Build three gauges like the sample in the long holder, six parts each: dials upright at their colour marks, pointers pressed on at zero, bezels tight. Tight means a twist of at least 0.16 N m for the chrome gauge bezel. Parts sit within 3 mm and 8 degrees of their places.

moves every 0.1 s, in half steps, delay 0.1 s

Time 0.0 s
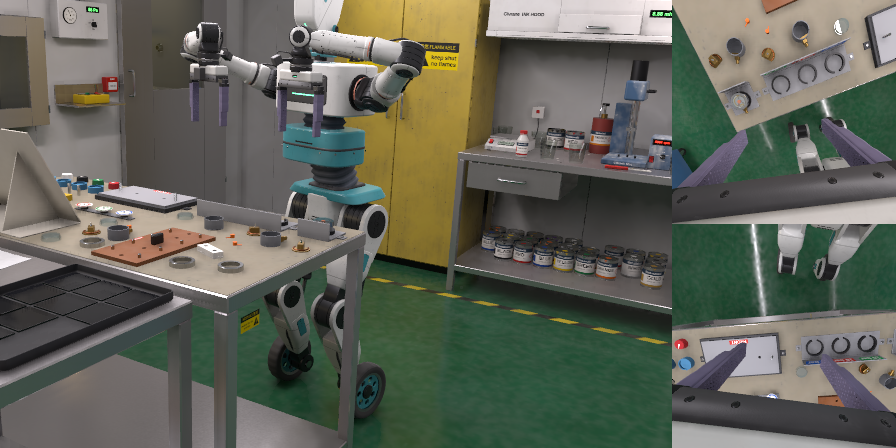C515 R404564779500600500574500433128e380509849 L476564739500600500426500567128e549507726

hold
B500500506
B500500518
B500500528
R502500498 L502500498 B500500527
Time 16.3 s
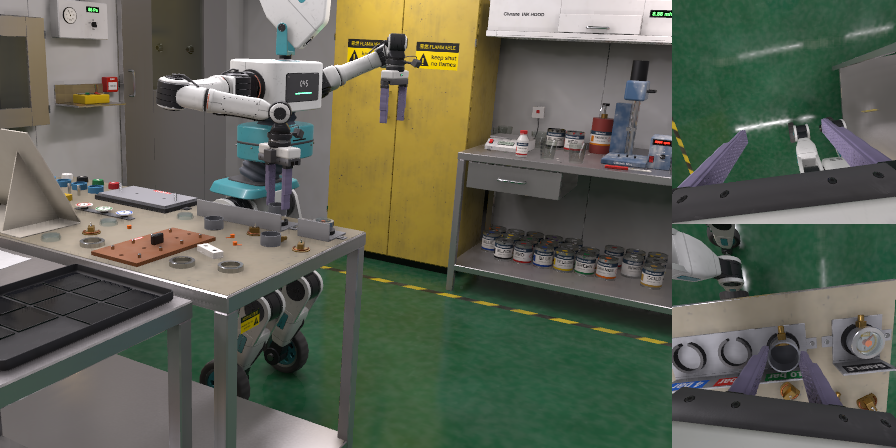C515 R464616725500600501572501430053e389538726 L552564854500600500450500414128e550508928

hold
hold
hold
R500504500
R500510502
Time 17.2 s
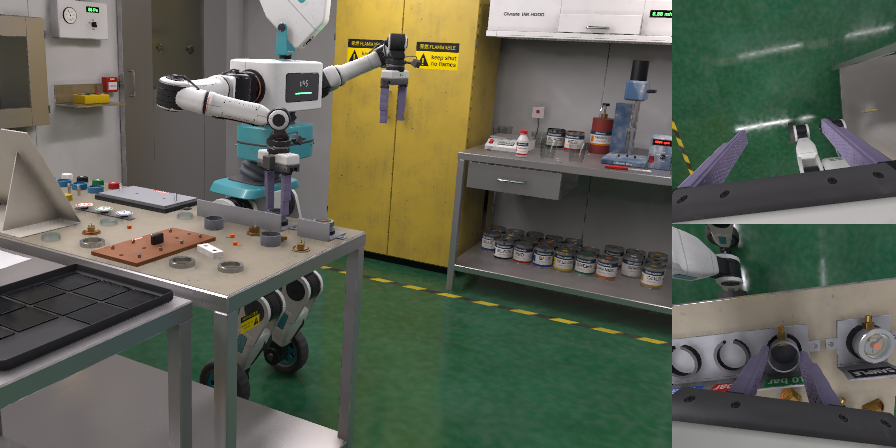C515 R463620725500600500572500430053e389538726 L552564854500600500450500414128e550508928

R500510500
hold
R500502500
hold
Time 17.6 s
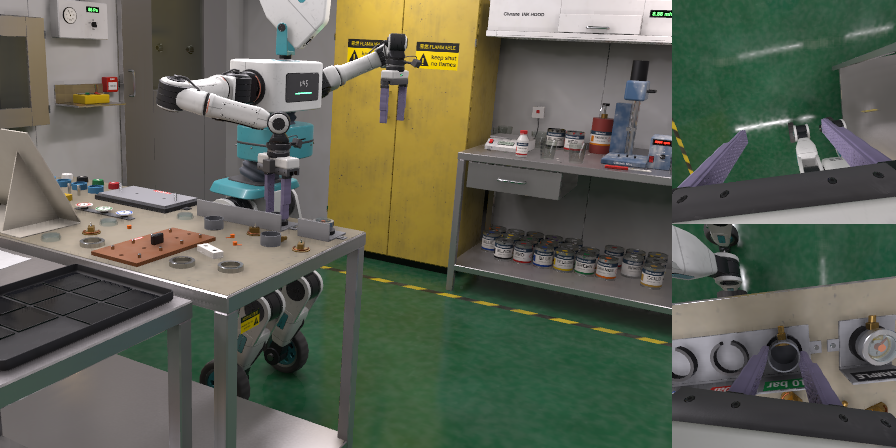C515 R463622725500600500572500430053e390538726 L552564854500600500450500414128e550508928

hold
R500502500500500500511
hold
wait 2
R500488500
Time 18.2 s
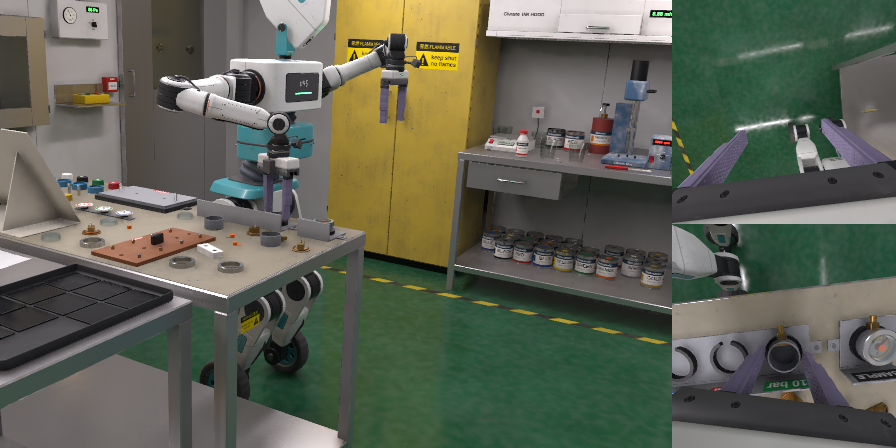C515 R463622725500600500572500430064e390538726 L552564854500600500450500414128e550508928

R500470500
R506452487500492500500
R515440464500482500500
R521448439500474500464
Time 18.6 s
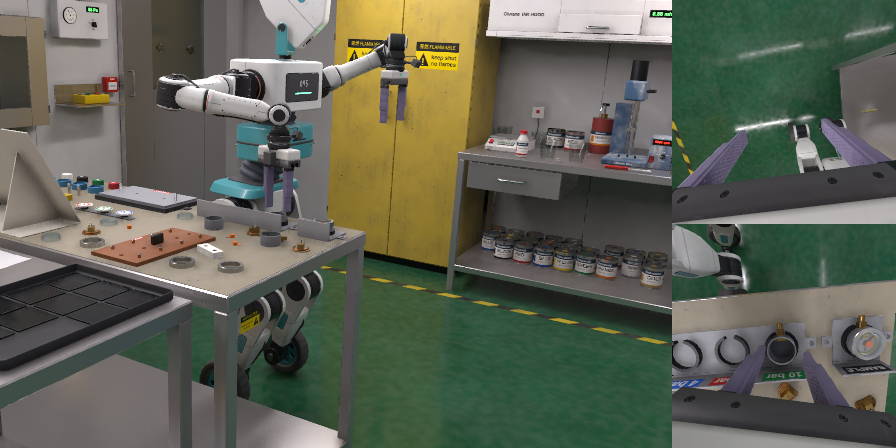C515 R464615723500600500575500434064e389538726 L552563854500600500450500414128e550508928

R529470418500470502500
R534488407500470502500e548490480 Le500498500
R534496403498470500500e552490481
R535500401496470497500e554492485
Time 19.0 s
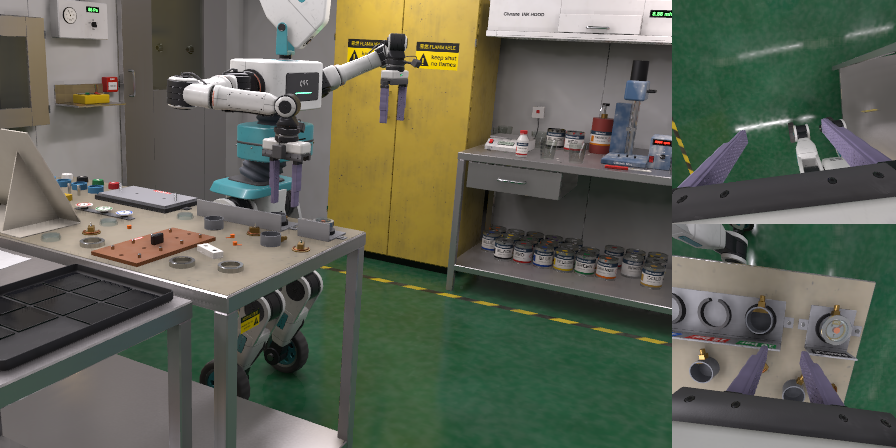C515 R469609707499600501586501449056e397537723 L552564854500600500450500414128e550507928

R534502403498472500500
R536502403498472500500
R534506403498470500500
R532516406496470499500
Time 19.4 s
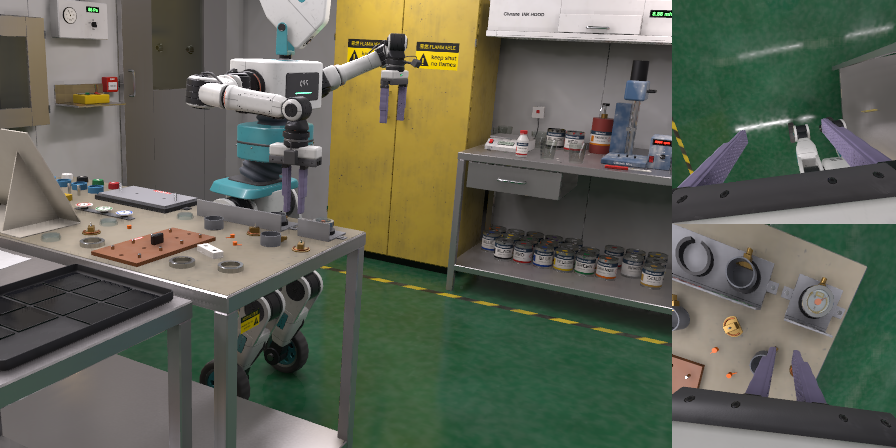C515 R477608686500600502595501469028e411535720 L552564854500600500450500414128e550507928

R530534414496472499500
R522546435496476499500
R510548467496484499500
R502536490
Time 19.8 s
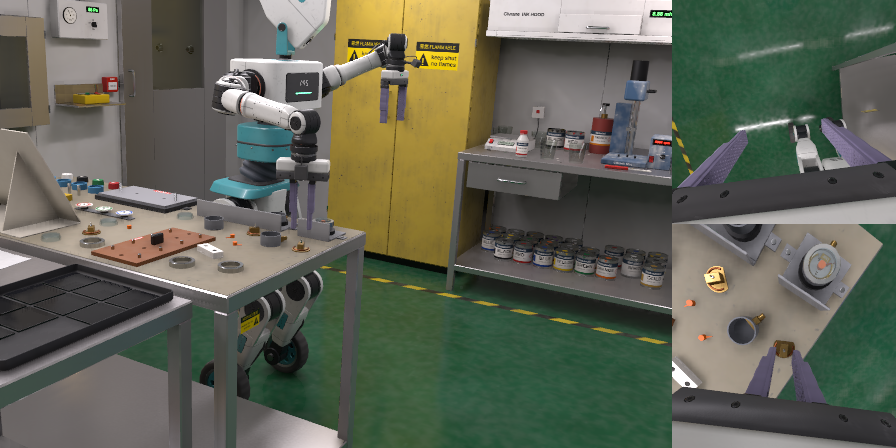C515 R484616668500600501600500491028e429538719 L552564854500600500450500414128e550507928

R498518498498498502500
R500508498
hold
hold
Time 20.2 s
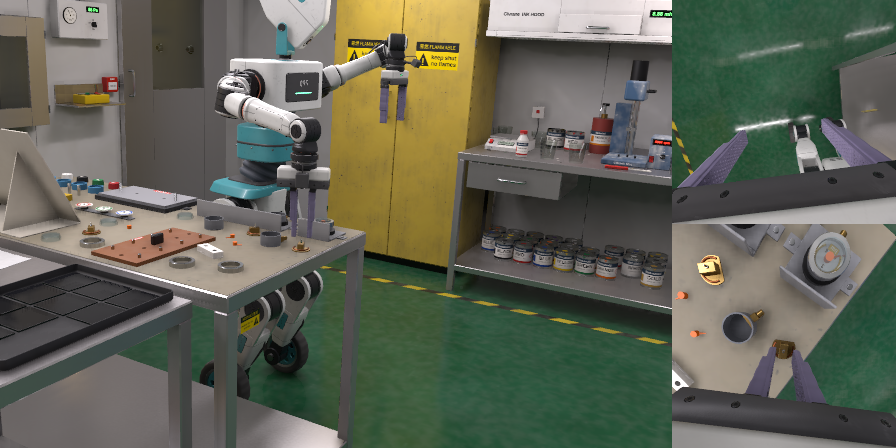C515 R484620667500600500600500493028e431540719 L552564854500600500450500414128e550507928

hold
R500510502
R500520502500502500500
R498524502
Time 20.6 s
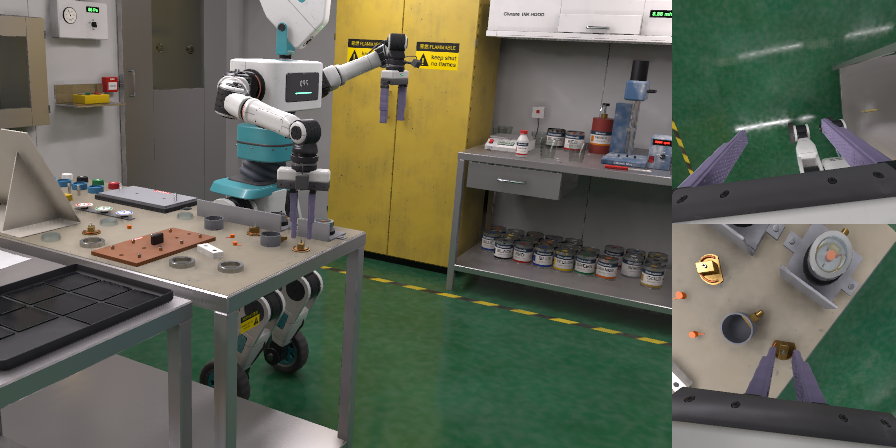C515 R484620667500600500600500493028e431541719 L552564854500600500450500414128e550507928

R500522500
R500516500
R500508500
hold
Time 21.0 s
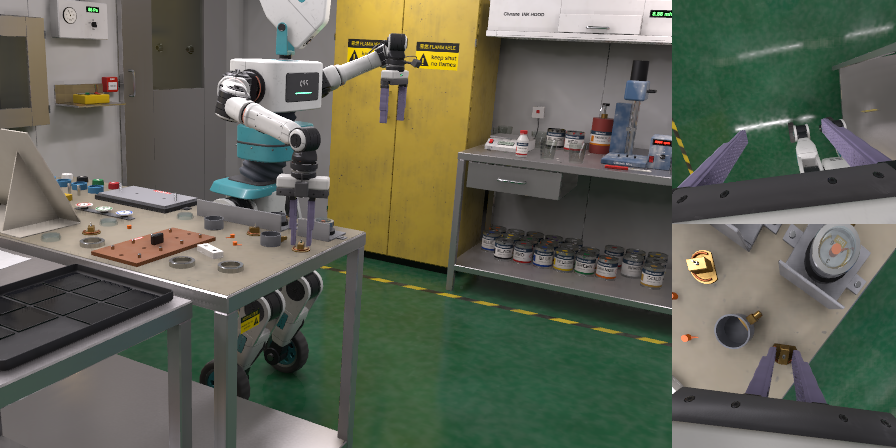C515 R484625668500600500600500492028e431543719 L552564854500600500450500414128e550507928

hold
R500500500500500500472
hold
hold
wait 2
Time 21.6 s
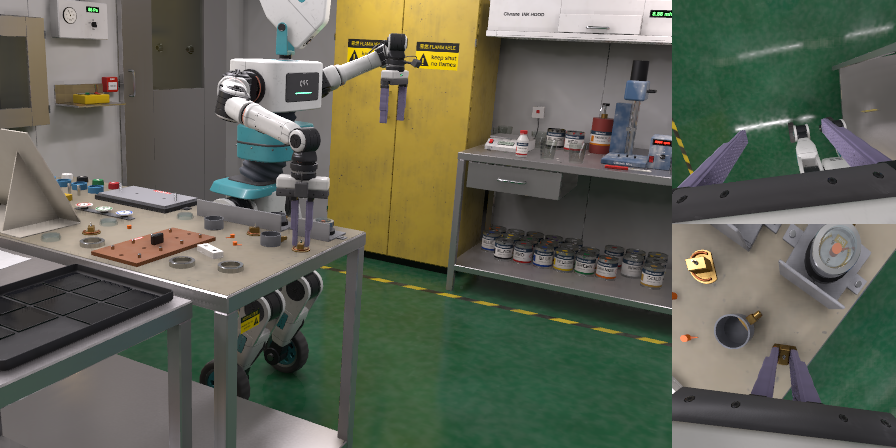C515 R484625668500600500600500492015e431543719 L552564854500600500450500414128e550507928

hold
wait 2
R500478500
R500452502
R497426508500504500500
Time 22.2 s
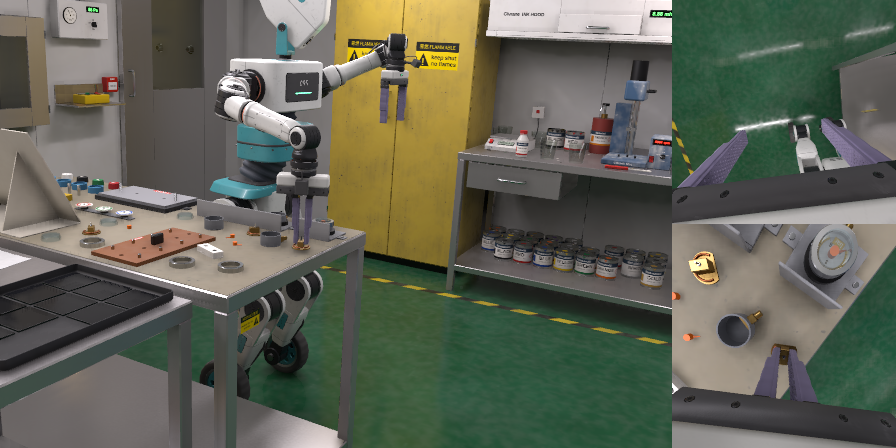C515 R484622668500600500600500492015e431542719 L552564854500600500450500414128e550507928

R492414519500508500500
R483430550500514500500
R471458582502518500500
R464482597502520500500
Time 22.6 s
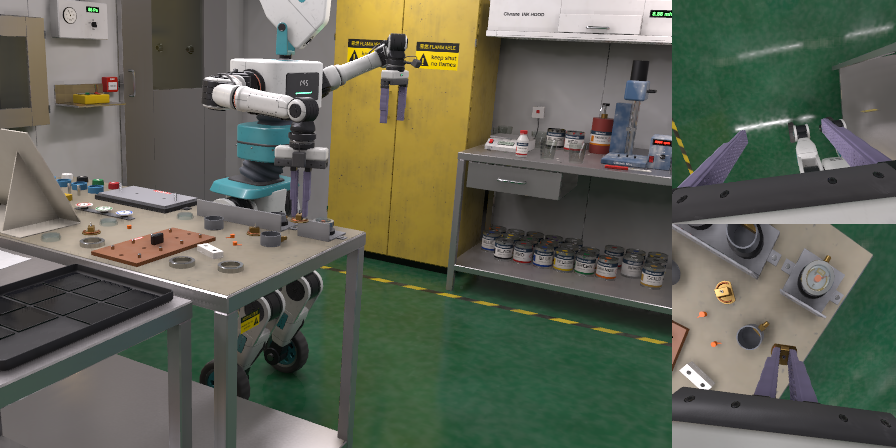C515 R481607676500600499599500485015e422536719 L552564854500600500450500414128e550507928

R465494601502520498500
R465500601504520501500
R463500603504520501500
R463502603504520501500
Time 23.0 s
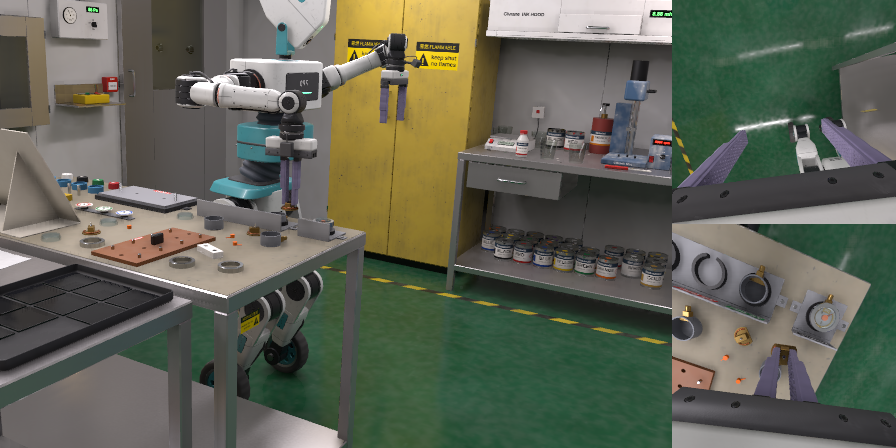C515 R474605694500600499596499472015e403536721 L552564854500600500450500414128e550507928

R465504603504518501500
R465514599504518501500
R469526590502518500500
R479538561502514500500
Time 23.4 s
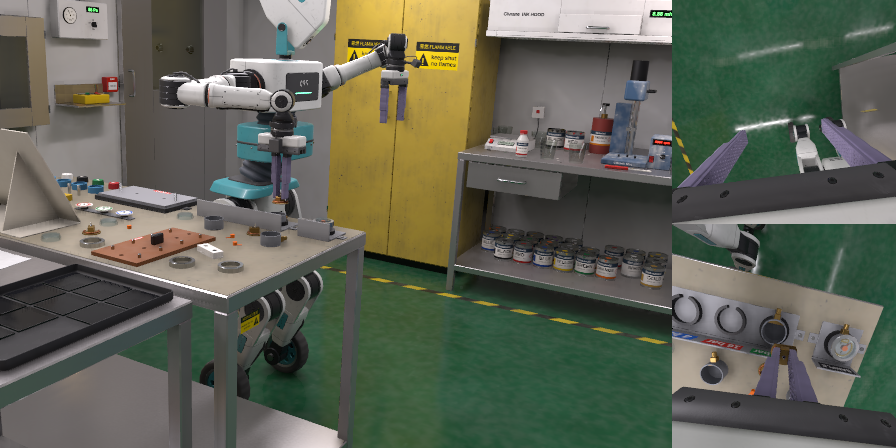C515 R465607719500600499590500457015e391537725 L552564854500600500450500414128e550507928

R491542529502510500500
R496530509
R499514504
R500502500
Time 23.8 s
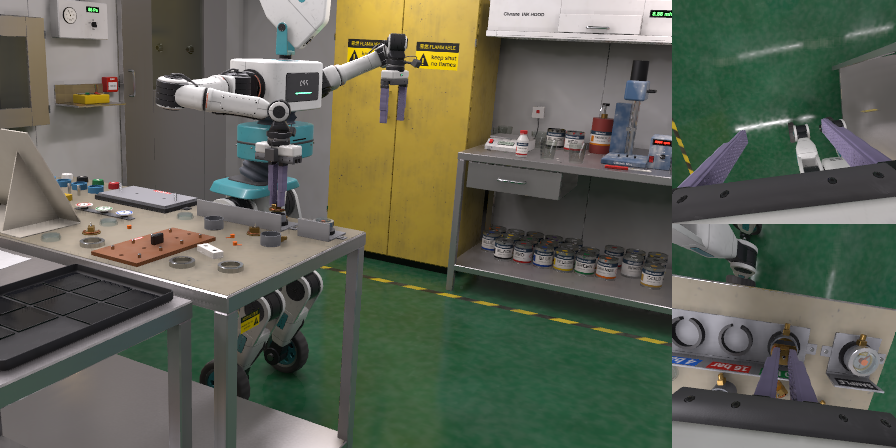C515 R463614725500600500587500451015e388538727 L552564854500600500450500414128e550507928

hold
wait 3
R502500498
hold
hold
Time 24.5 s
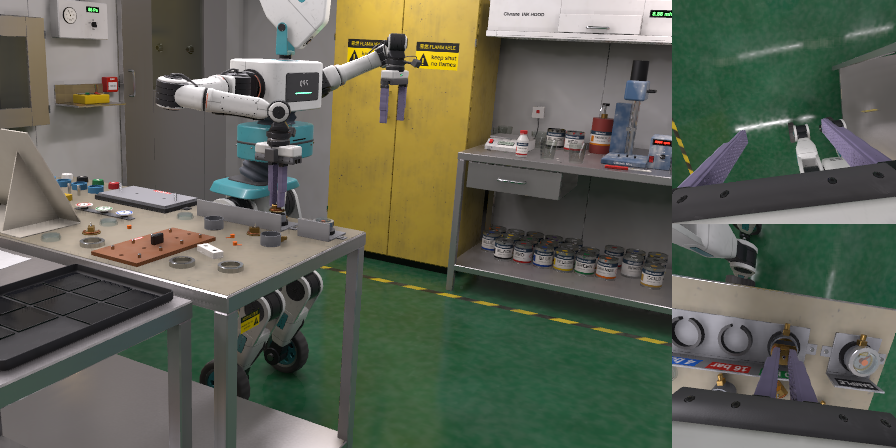C515 R463614725500600500587500451015e388538727 L552564854500600500450500414128e550507928

hold
R500506500502500500500
R500514500
R500516500
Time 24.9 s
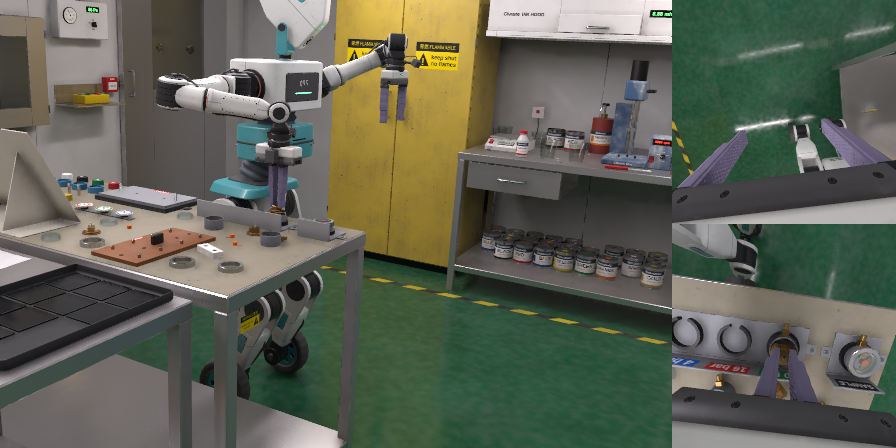C515 R463615724500600501587501451015e389538726 L552564854500600500450500414128e550507928

R500516500
R500520500
R498528500
R498534500
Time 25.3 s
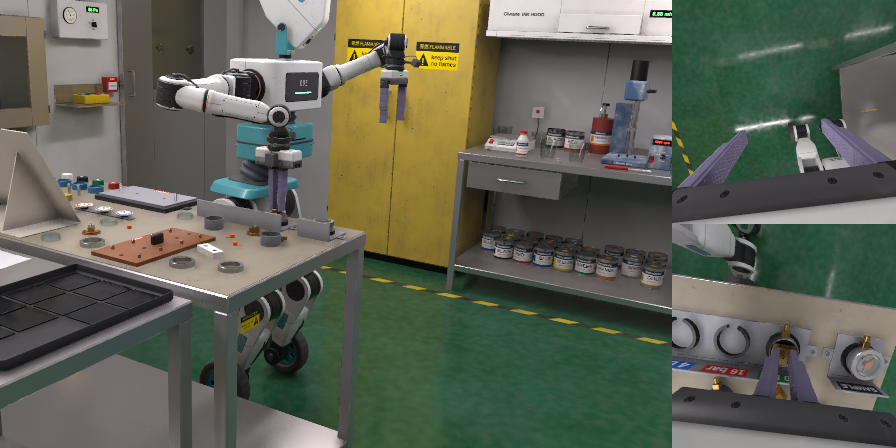C515 R463618725500600500587500451016e389538726 L552563854500600500450500414128e550507928

R502530500
R502512500
R502504500
hold
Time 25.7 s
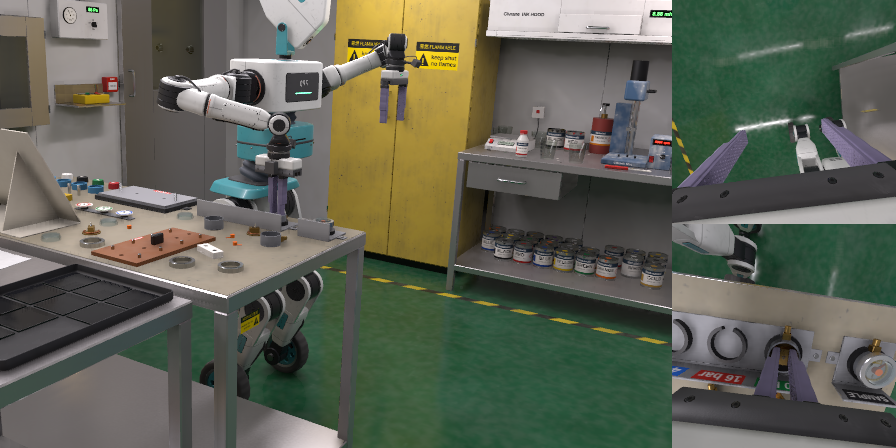C515 R463623725499600501587501451015e390538726 L552564854500600500450500414128e550507928

hold
hold
R500500500500500498510
R500500500500500498503
hold
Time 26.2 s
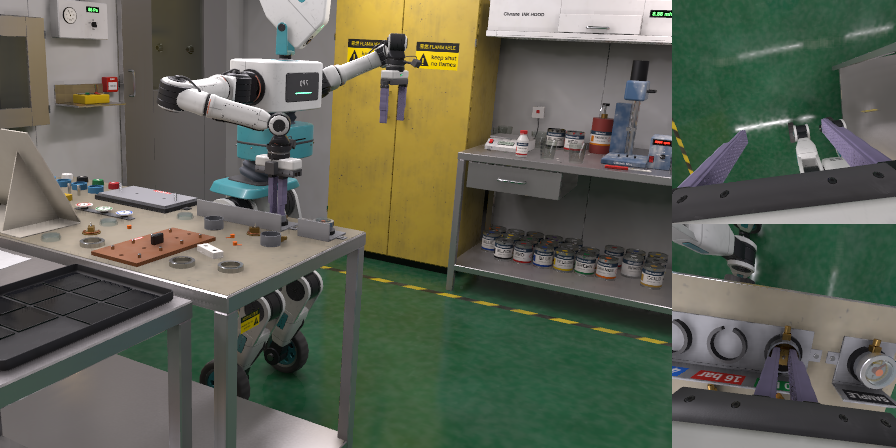C515 R463623725500600501587501451015e390538726 L552564854500600500450500414128e550507928

hold
hold
hold
hold
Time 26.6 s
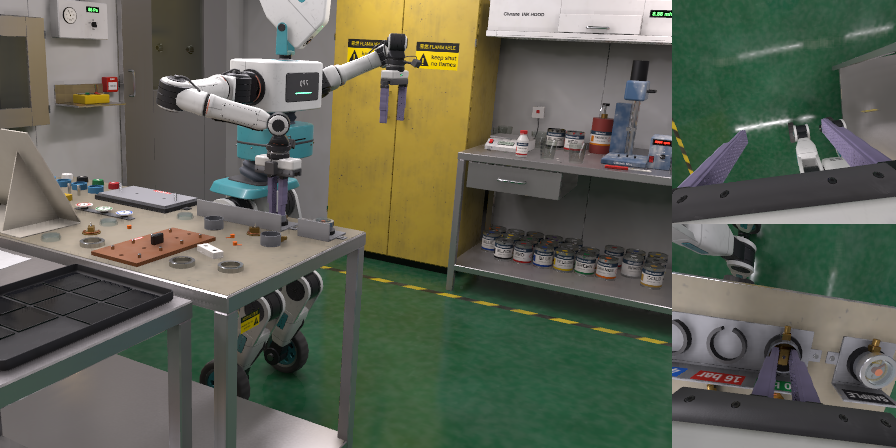C515 R463623725500600501587500451018e390538726 L552564854500600500450500414128e550507928

hold
R500482500
R501462496
R500444480500502500500
R499436459500504502540
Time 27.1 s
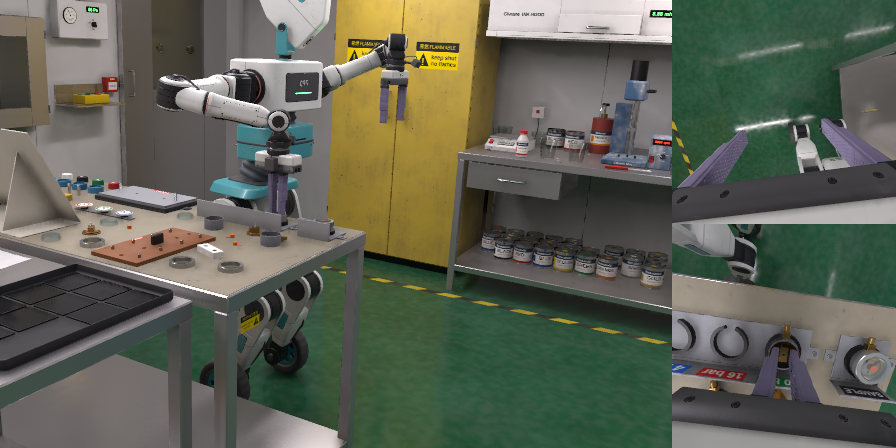C515 R463620725500600501587500451018e389538726 L552564854500600500450500414128e550507928

R500452433500506502540
R502474413500506500540
R500490402500508500540
R500498400498506500539
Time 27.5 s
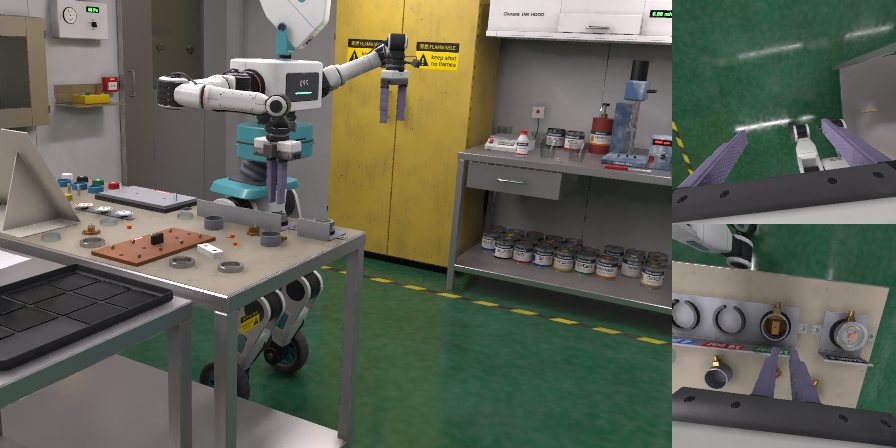C515 R463609711500600501585501448028e390537726 L552564854500600500450500414128e550507928

R500504400498506500500e531492487 Le500500498
R500508402498506500500
R501518405496506499500
R499534416498506502500
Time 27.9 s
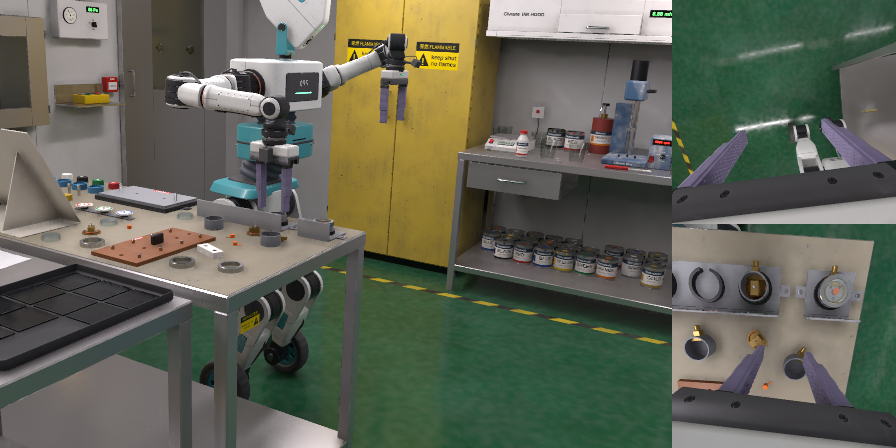C515 R463609689501600502583500444067e397536723 L552563854500600500450500414128e550507928

R500542447498504502500
R500542478
R499528494496502499500
R500512498
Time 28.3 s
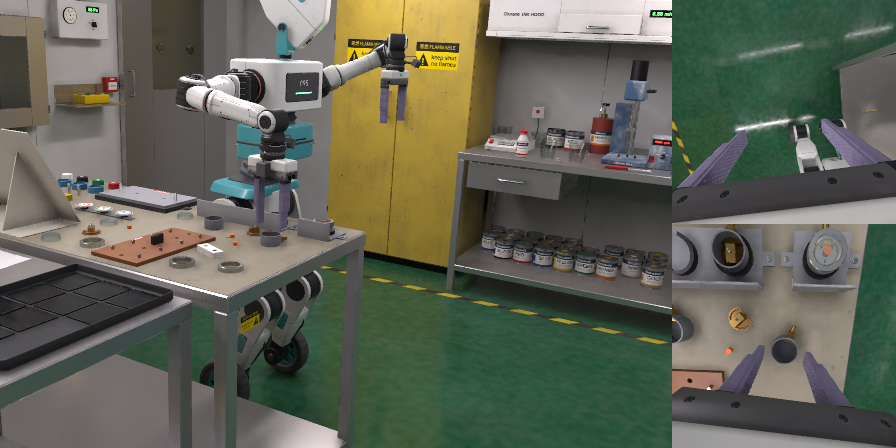C515 R463617677500600501581501441067e404537721 L552564854500600500450500414128e550507928

hold
hold
hold
R500508500
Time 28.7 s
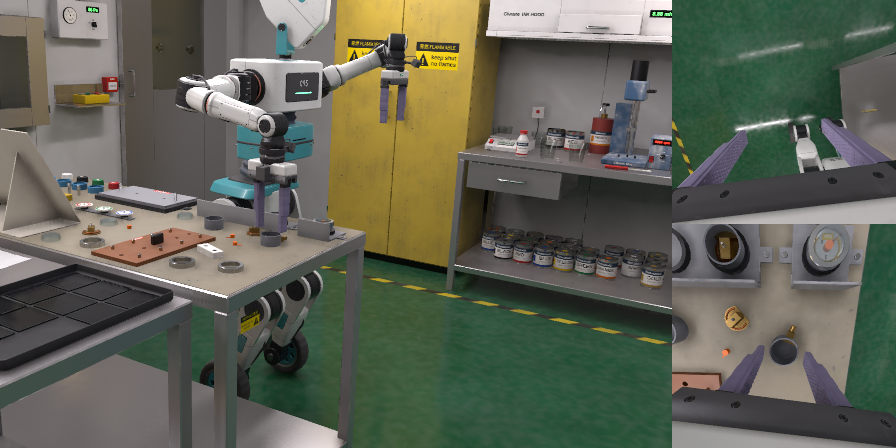C515 R463618677500600500580500441067e404538721 L552564854500600500450500414128e550507928

R500518500
R500524500
R500522500
R500514500
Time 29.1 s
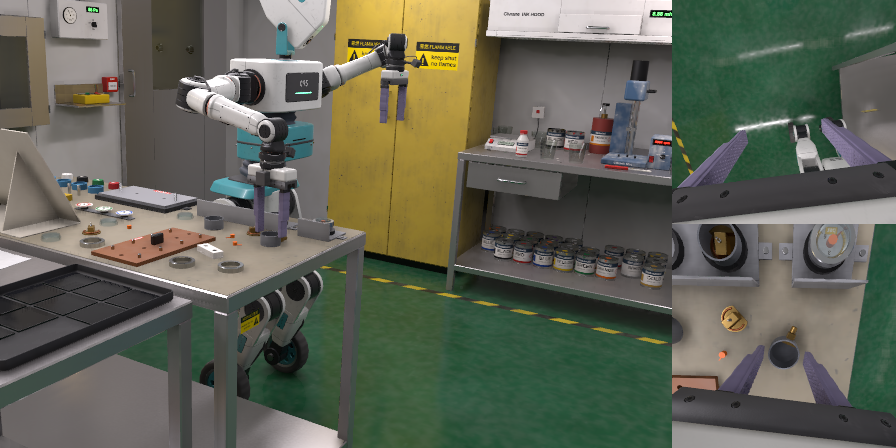C515 R463622677500600500580500441067e404538721 L552564854500600500450500414128e550507928

R500506500
hold
R500502500
R500502500500500500477
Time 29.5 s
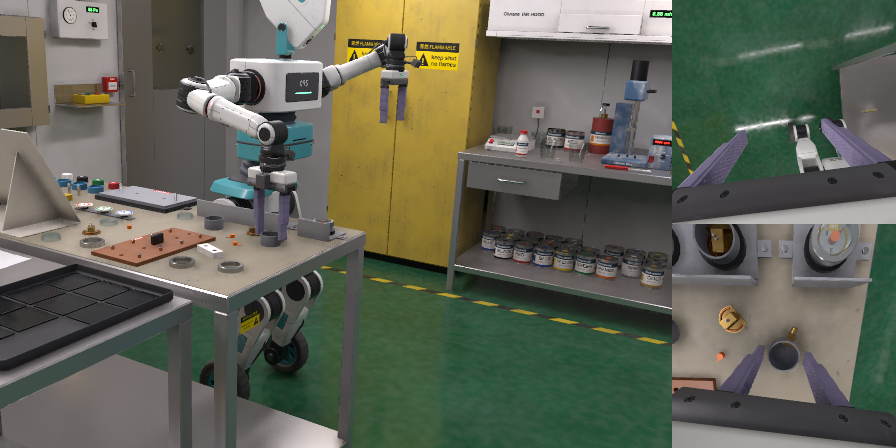C515 R463623677500600500580500441067e405539721 L552564854500600500450500414128e550507928

hold
hold
hold
hold
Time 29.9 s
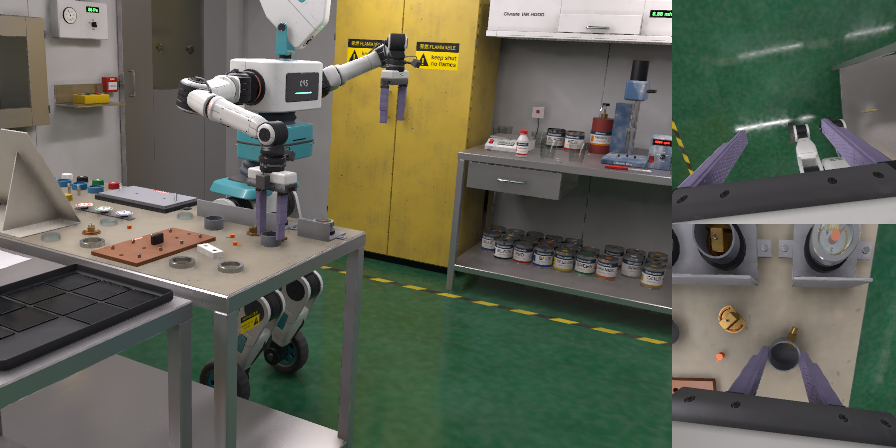C515 R463624677500600500580500441053e405539721 L552564854500600500450500414128e550507928

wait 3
R500480500
R500458500
R500432500500496500500
R500418500500492500500
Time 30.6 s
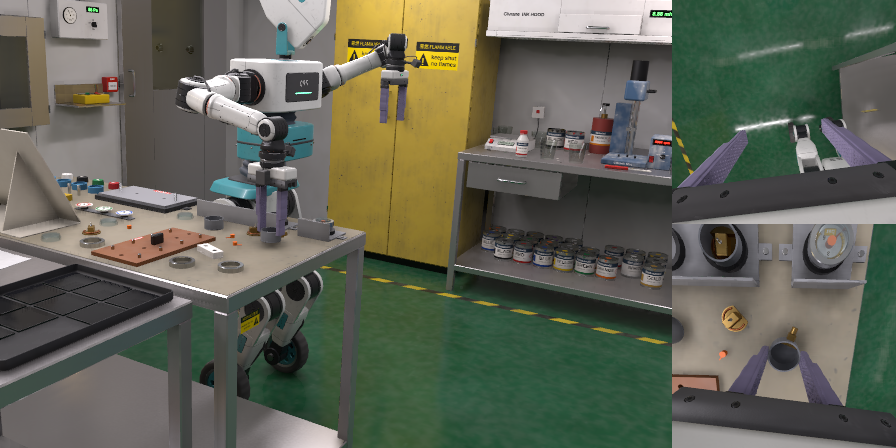C515 R463621677500600500580500441053e404538721 L552564854500600500450500414128e550507928

R500428500500492500500
R500450500502492502500
R500474500502494502500
hold
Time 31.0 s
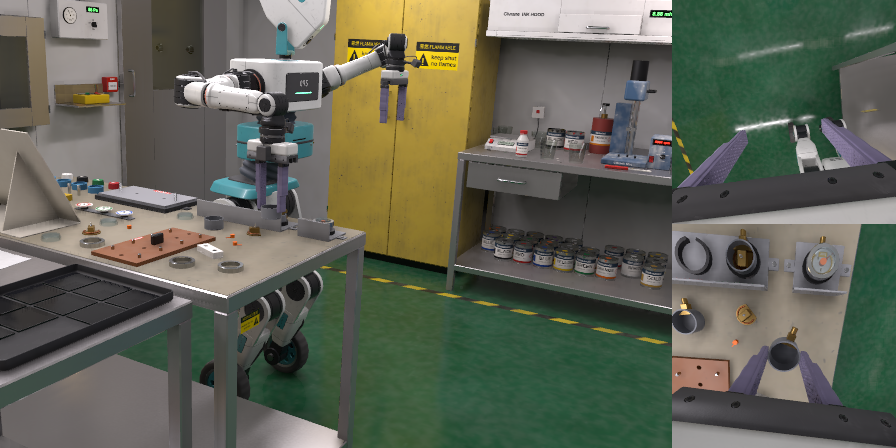C515 R463605677500600500584500445053e402536721 L552564854500600500450500414128e550507928

hold
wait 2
B500500499
B493500491
B483500480
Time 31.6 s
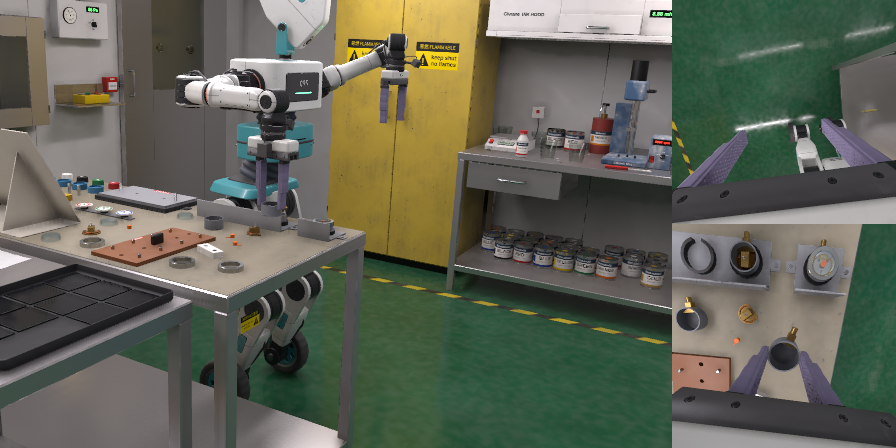C515 R463604677500600500584500446053e403535721 L552564854500600500450500414128e550507928

B478500475
B485500483
B495500489
B501501483
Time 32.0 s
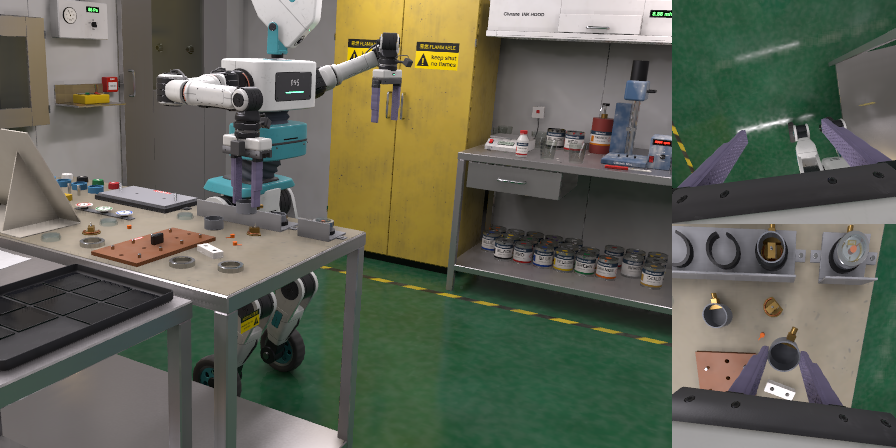C515 R447603679500600500581500442053e388535728 L546563851500600500445500417128e548507925

B502501468
R494500499 L496498499 B501500453
R494500499 L496498497 B500499441
R498500500 B500500434
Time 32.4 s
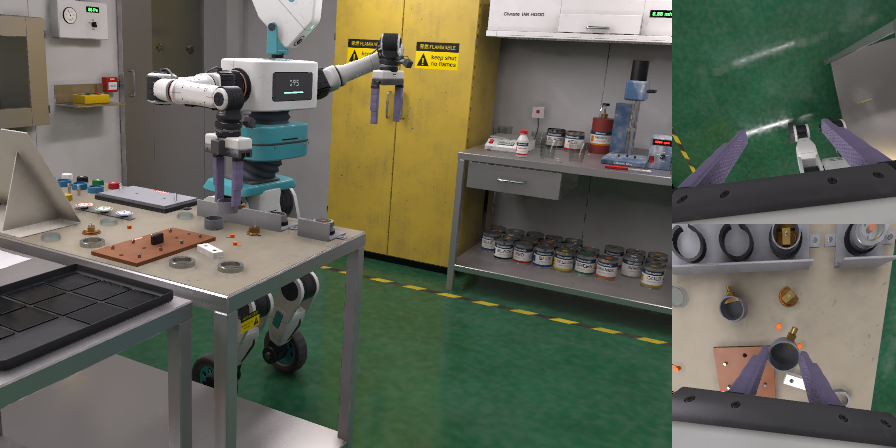C515 R435603679499600500577501436053e377535732 L546564844500600500439500421128e554507915

B500500431
R500498502 B500500432
B500500436
B500500445
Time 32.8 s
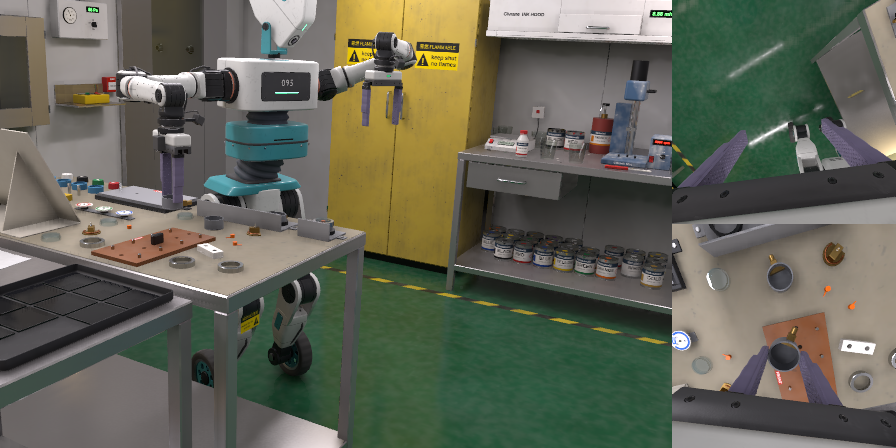C515 R393604684500600500560500420053e352535747 L539564819500600500423500437128e563507889

B500500457
B500500471
R502500498 B500500486
R504500499 L502500502
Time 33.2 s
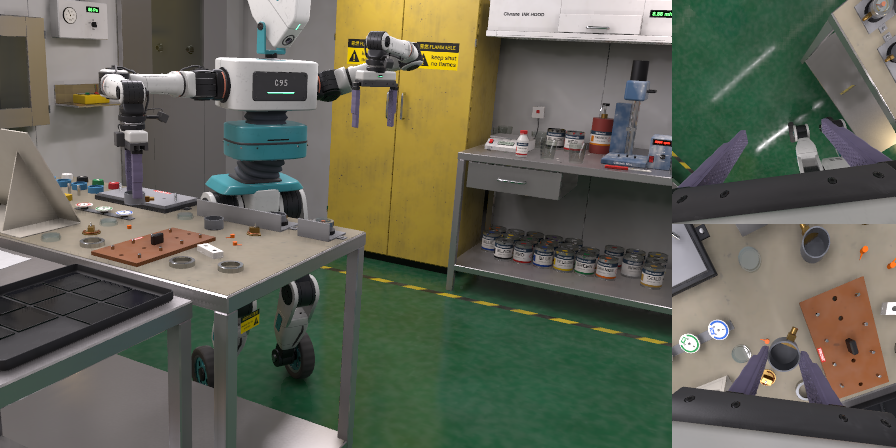C515 R370604692500600500549500413053e338535760 L533563805500600500415500448128e566507871

hold
hold
L500500500
hold
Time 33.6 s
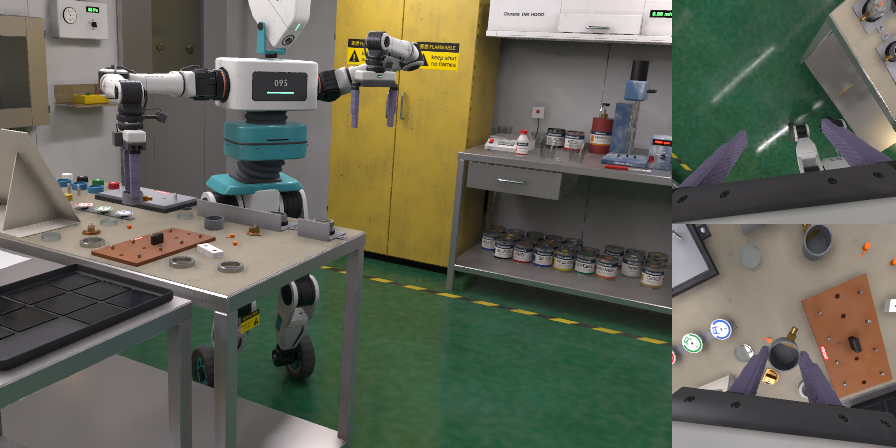C515 R370604692500600500548500412053e338535760 L533563805500600500414500448128e566507871

hold
R520500512500494500500
R542500526500486500500
R566498541500480500500
R584498554500474500500
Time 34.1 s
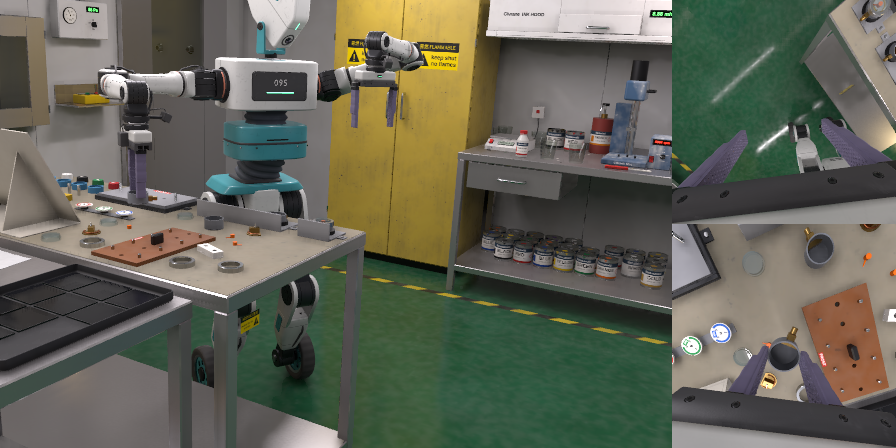C515 R374604695500600500553500415053e337535760 L532564805500600500414500448128e566507871

R593500560500472500500
R595500558502472498500
R595498558502470498500
R595500560502470498500
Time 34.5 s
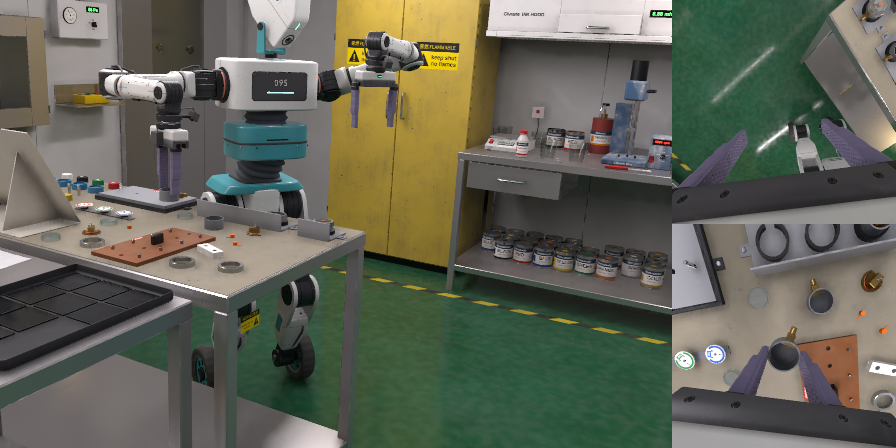C515 R393604707499600500569500427053e339536759 L533564805500600500414500448128e566507871

R593500560502472498500e533490476
R593500558500472498500
R593498558500470498500
R595500558500470498500
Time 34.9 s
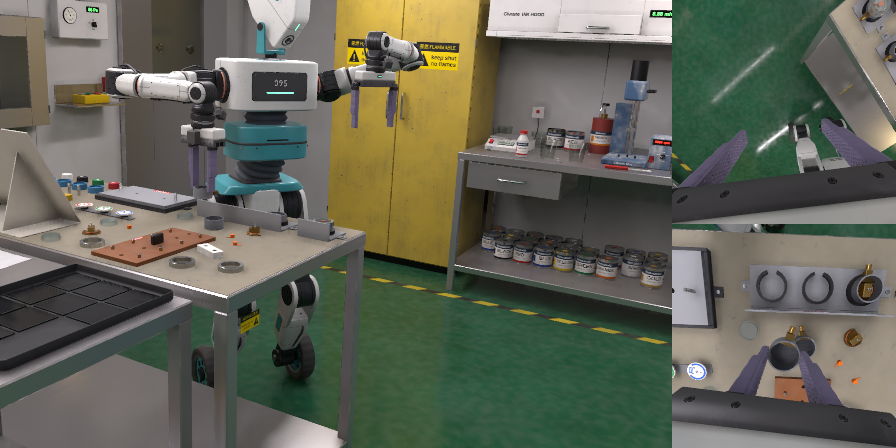C515 R411604718500600500582500442053e346534753 L533564805500600500414500448128e566508871

R593504558500472498500
R589514557500472500500
R573534546500474500500
R551552532500476498500e546514482
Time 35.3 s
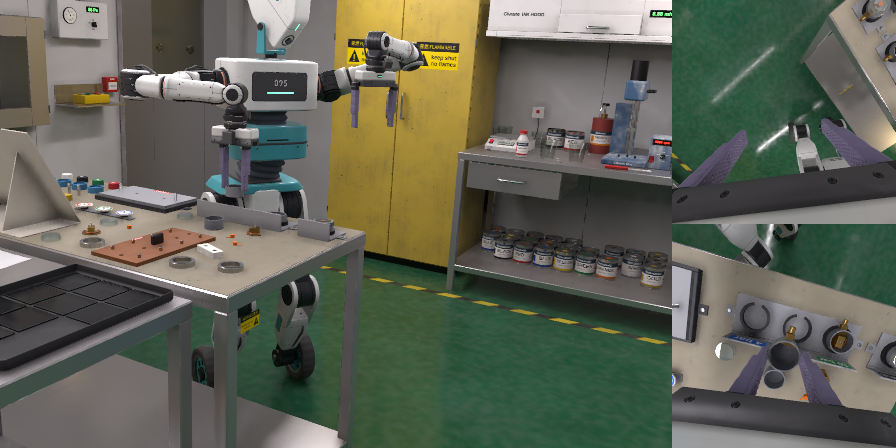C515 R434605733500600500593500464053e360534745 L533564805500600500414500448128e566508871

R525554517502486498500e524514490
R508544503
R500526500
hold
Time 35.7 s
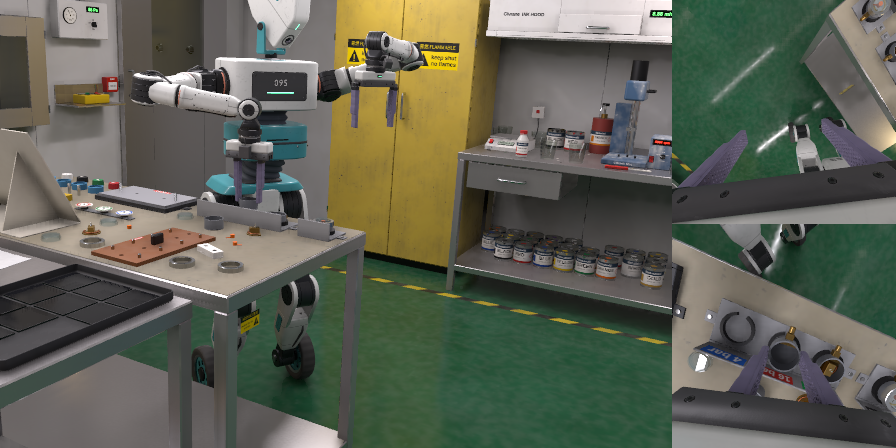C515 R441616737500600500597500475053e367538743 L533564805500600500414500448128e566508871

R500500500
R500500498
hold
hold
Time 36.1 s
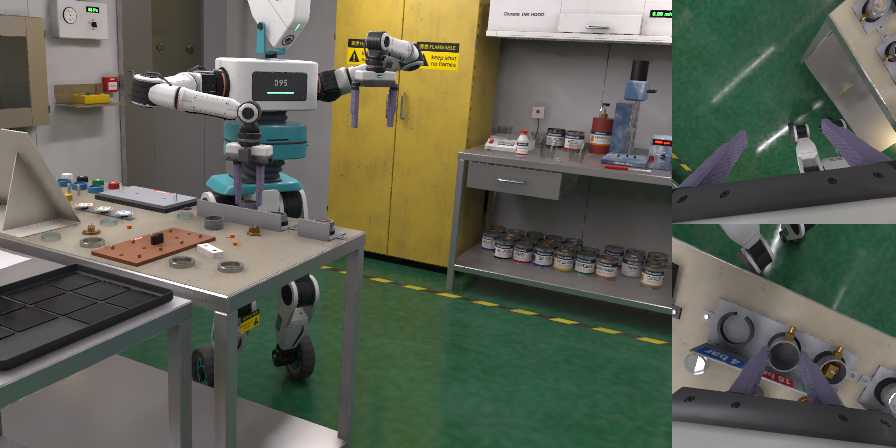C515 R441617737500600500597500475053e367538743 L533564805500600500414500448128e566508871

hold
hold
R500500502
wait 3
R500504500500504498500
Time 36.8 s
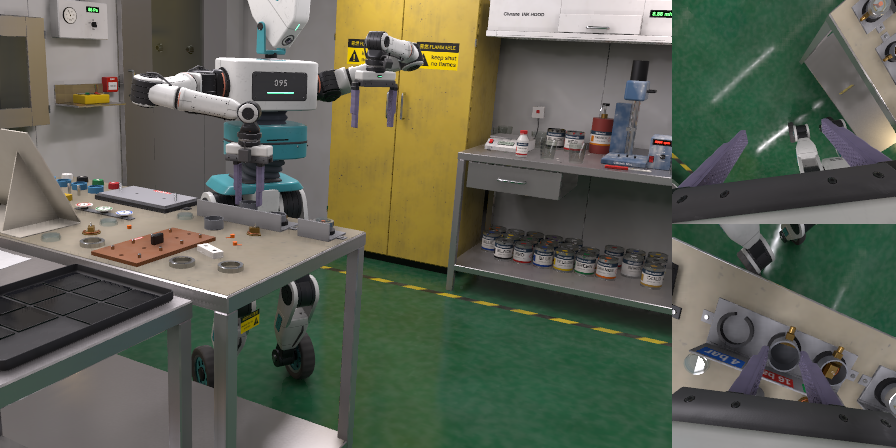C515 R441617737500600500597500475053e367538743 L533564805500600500414500448128e566508871

R498510498502506498500
R498512498502504498500
R500514500
R500516502
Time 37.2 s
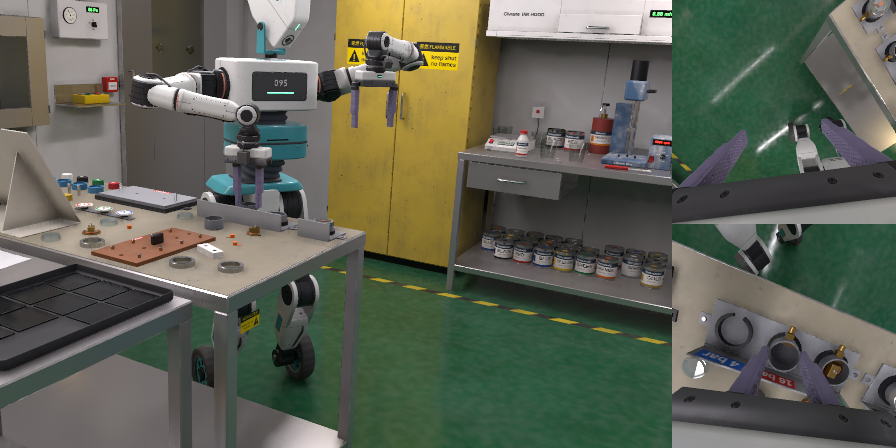C515 R441619737501600501596499472053e366539743 L533564805500600500414500448128e566508871

R500516500
R500510500
R500504500
hold
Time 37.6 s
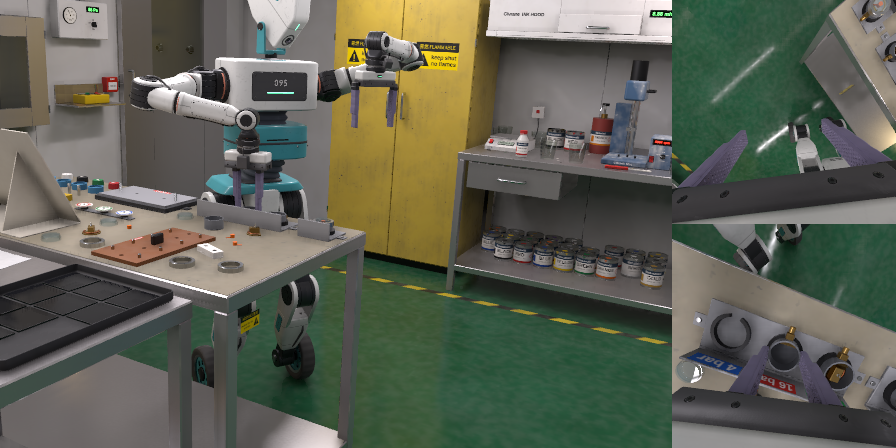C515 R441622737501600501596499472053e366540743 L533564805500600500414500448128e566508871

hold
R500502500500500500511
hold
hold
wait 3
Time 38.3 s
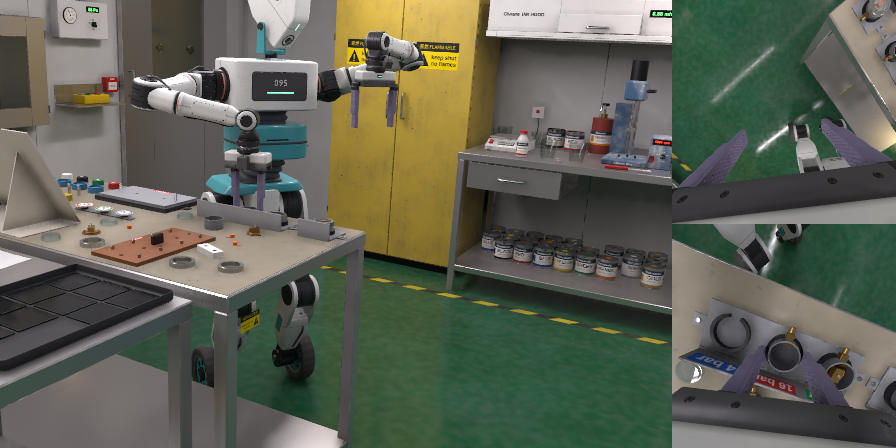C515 R441622737501600501596499472064e366541743 L533564805500600500414500448128e566508871

R500488500
R500466500
R488446486500502500500
R470438462500504502500
